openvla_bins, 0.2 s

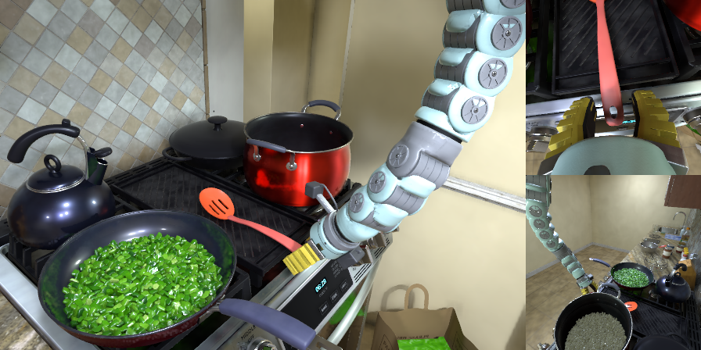R 77 147 730, -51 50 70, 62 -34 70, 49. Camera 1424, 3 -88 -47

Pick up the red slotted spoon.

128 128 128 128 128 128 36
